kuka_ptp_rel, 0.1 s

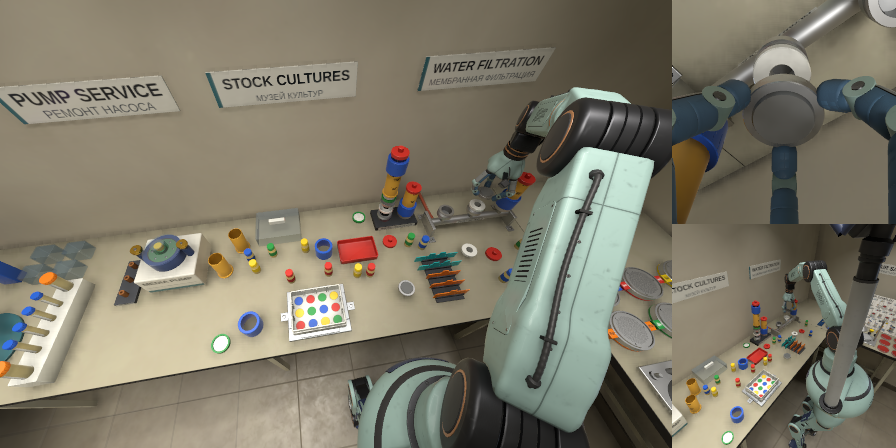R joints 35 49 66 4 60 -62, 518 -366 176, 1 0 -100, 90 43 1, 46, tips 0 -31 146, 27 15 147, -26 15 147. Torso joints 307. Base. Head -9 54. Camera 42 199 770, 58 -9 -81, -15 -99 0

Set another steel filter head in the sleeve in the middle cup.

PTP_REL {A1 0.01, A2 0.60, A3 0.14, A4 0.04, A5 -0.74, A6 -0.08}
GRIP(30.6)
